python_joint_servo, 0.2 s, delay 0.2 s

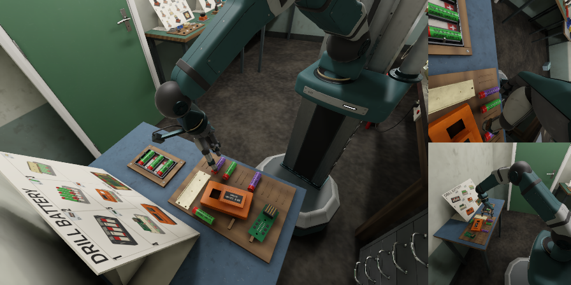R joints 11 48 77 80 116, 573 -78 77, 2 55 -84, -70 -59 -40, 48, tips 15 4 124, 15 90 125, 6 44 74. Torso joints 636. Base. Camera 793 204 522, -42 -55 -72, -73 67 -8
arm.servo_j([0.197, 0.831, 1.337, 1.404, 2.031])
arm.gripper.move(0.048)
arm.move_thumb(0.015, 0.004, 0.124)
arm.move_index(0.015, 0.090, 0.125)
arm.move_middle(0.006, 0.044, 0.074)
torso.move(0.636)
base.move(0.000, 0.000, 0.000)

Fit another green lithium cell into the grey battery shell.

arm.servo_j([0.132, 0.912, 1.247, 1.629, 2.518])
